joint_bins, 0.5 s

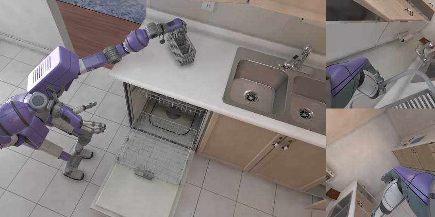R joints 41 139 44 125 -94 55 -24, 483 -122 1263, 73 59 -35, 63 -78 0, 96, tips 15 -12 123, 21 106 124, 4 106 125, -13 107 122. L joints 116 46 -20 51 8 -50 21, 708 638 1126, 54 46 -71, -54 -46 -70, 0, tips 15 -39 124, 22 -49 125, 4 -49 123, -13 -53 121. Torso joints 276. Camera 825 -554 2114, -9 53 -84, 97 24 4

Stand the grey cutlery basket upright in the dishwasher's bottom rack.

128 128 128 128 128 128 128 255 128 128 128 128 128 128 128 128 128 128 128 128 127 115 130 162 148 103 116 0 128 128 128 128 128 128 128 128 128 128 128 128 128
